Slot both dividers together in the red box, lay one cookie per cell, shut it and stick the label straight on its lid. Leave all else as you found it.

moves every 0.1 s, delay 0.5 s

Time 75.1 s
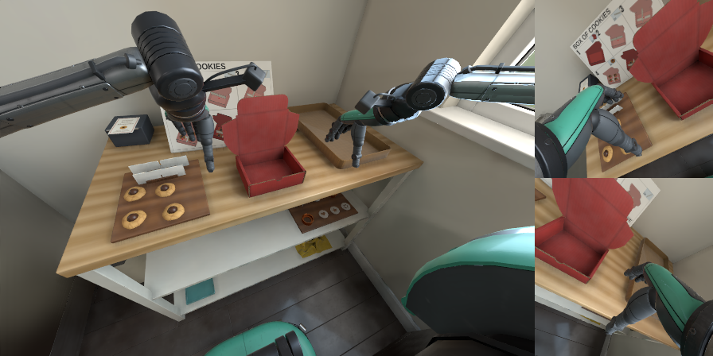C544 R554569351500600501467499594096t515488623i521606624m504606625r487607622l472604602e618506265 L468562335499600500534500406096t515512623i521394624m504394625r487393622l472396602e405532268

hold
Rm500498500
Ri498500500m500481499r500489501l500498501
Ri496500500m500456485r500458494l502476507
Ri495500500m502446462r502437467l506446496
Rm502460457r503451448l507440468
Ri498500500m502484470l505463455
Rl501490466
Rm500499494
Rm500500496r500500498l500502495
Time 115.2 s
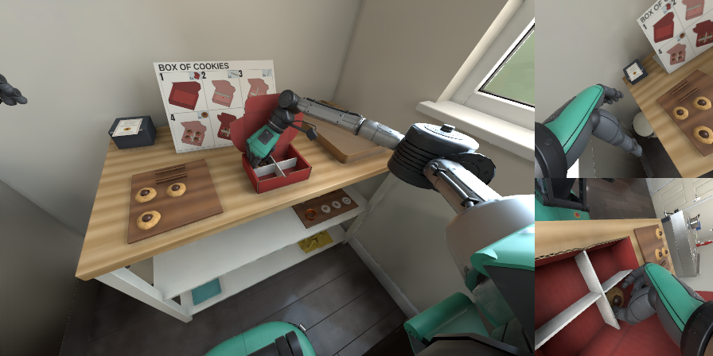C544 R499597371486594531434514426025t515519624i515574625m507543572r490540564l478541557e574545315 L393538320499600500534500406096t515512623i521394624m504394625r487393622l472396602e377529226

Rm500500501r500500501l501500501
R500499499t500499500i500502500
R495496493499506501500t500493500i500507500
R487491485499514501500t500488500i500512500l500499501
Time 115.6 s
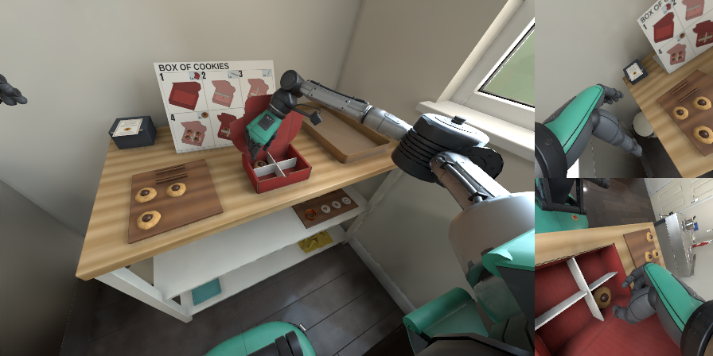C544 R499588371486594531434514426024t515519624i515574625m507543573r490540565l478540558e575542316 L393537320499600500534501406096t515512623i521394624m504394625r487393622l472396602e377529226

R478490477498521501500t500489500i500510500e513495496
R471491471497526502500e512493496
R467494471496529503500e507493498
R468496475495530504500
R469498480495530504500
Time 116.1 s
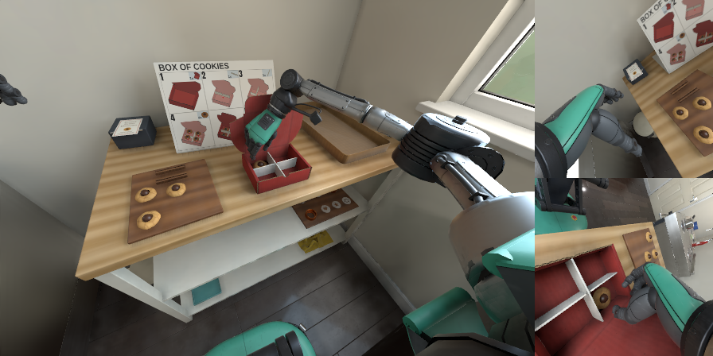C544 R497587369487594531429513430030t515515624i515579625m507543574r490540566l479540559e577542315 L393538320499600500534500406096t515512623i521394624m504394625r487393622l472396602e377529226

R471499484496530504500
R472500487496529504500
R473501490496529504500
R474502492496530504500
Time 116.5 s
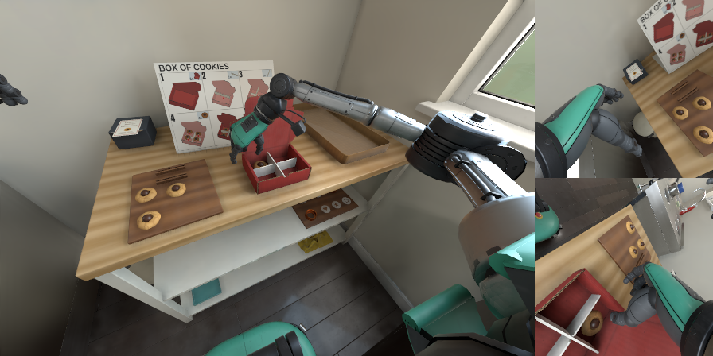C544 R485584358496595530408509462043t515507624i515586625m507543574r490540566l479539560e580539315 L393538320499600500534500406096t515512623i521394624m504394625r487393622l472396602e377529226

R475502495496530504500e478495506
R475503496496530504500
R475503496497530504500
R475503495497530504500
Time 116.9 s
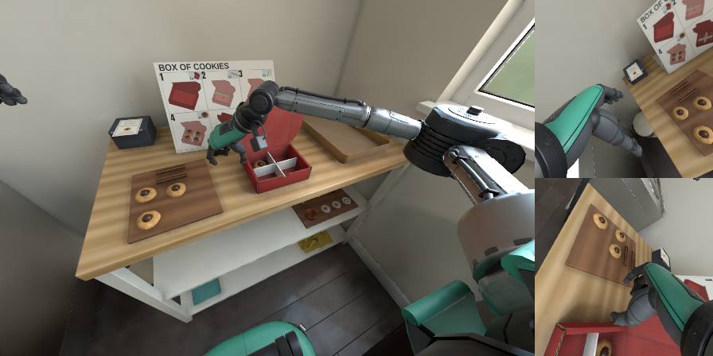C544 R473584352503597523400502503043t515507624i515586625m507543574r490540566l479539560e575538316 L393537320499600500534500406096t515512623i521394624m504394625r487393622l472396602e377529226

R475503496497530504500
R474504495497530504500
R474504494497530504500e458501499
R474503493497530503500e456500497
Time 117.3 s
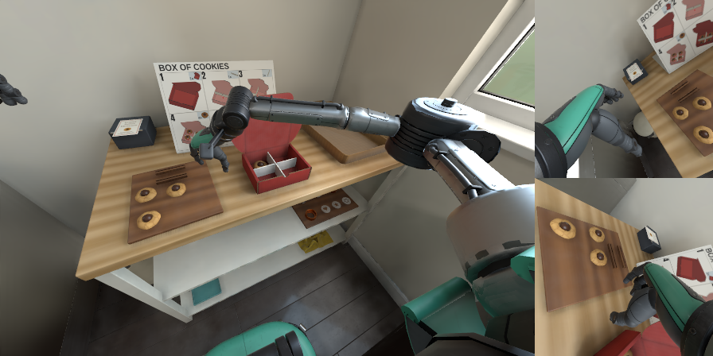C544 R463585350506599515411498545043t515507624i515586625m507543574r490540566l479539560e564537319 L393538320499600500534500406096t515512623i521394624m504394625r487393622l472396602e377529226

R474503492498530503500e454501494
R476506489498530503500e455505491
R478506489498528503500e458505488
R483507491498524502500e465505487
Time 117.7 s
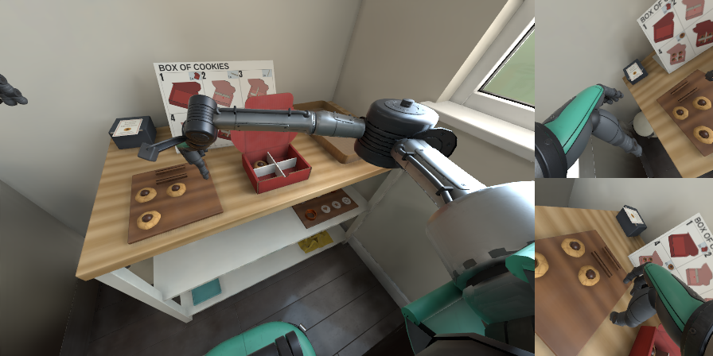C544 R452587347505600508438497578043t515507624i515586625m507543574r490540566l479539560e548538319 L393538320499600500534500406096t515512623i521394624m504394625r487393622l472396602e377529226

R489507494499519502500
R495505496499511501500
R499503498499505501500
R500500500
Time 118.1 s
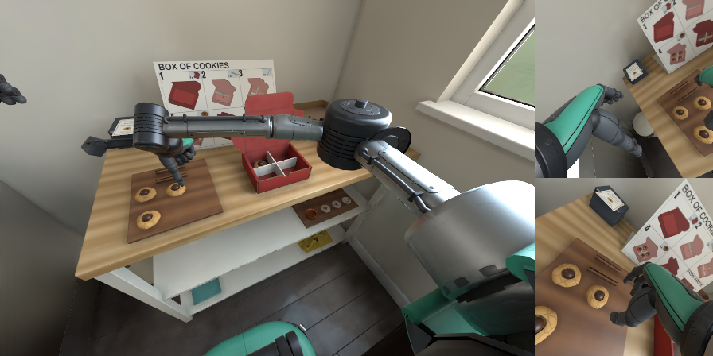C544 R441589343502600502477498597043t515507624i515586625m507543574r490540566l479539560e530539316 L393537320499600500534500406096t515512623i521394624m504394625r487393622l472396602e377529226

hold
hold
hold
hold
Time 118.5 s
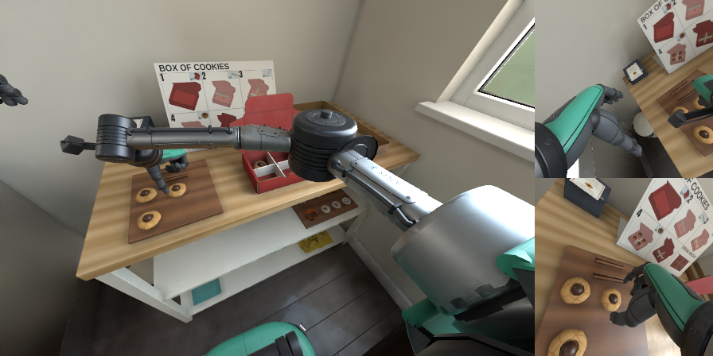C544 R437592341500600500500500600043t515507624i515586625m507543574r490540566l479539560e523541313 L393538320499600500534500406096t515512623i521394624m504394625r487393622l472396602e377529226

R500510500t500506500i500496500
R500520500t500507500i500495500
R500523500t500506500i500495500
R500518500t500504500i500495500
R500510499t500503500i500495500
R500503499t500503500i500495500
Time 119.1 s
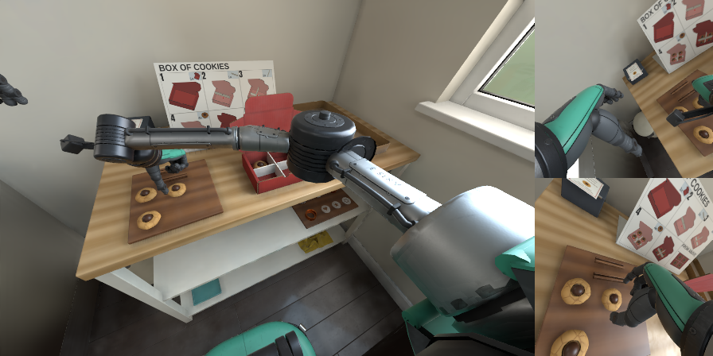C544 R437592341500600500501500600043t515507624i515586625m507543574r490540566l479539560e523542313 L393538320499600500534500406096t515512623i521394624m504394625r487393622l472396602e377529226

Rt500503500i500495500
Rt500504500i500495500
Rt500501500i500499500
Rt500505499i500495499m500500499r500500499l500501499
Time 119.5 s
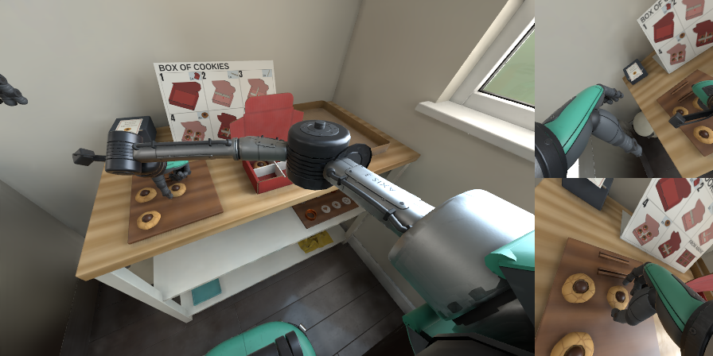C544 R437601341500600500501500600032t515514624i515580625m507543574r490540566l479539560e522546312 L393538320499600500534500406096t515512623i521394624m504394625r487393622l472396602e377529226

Rt501506499i501493499m500500497r500500497l501500497
Rt501507499i501492499l501500497
Ri501492499m500500497r500500497l501500497
Rm500500497r500500497l500500498
Rm500500497l500500498
R500498500m500500497r499500497l500501498
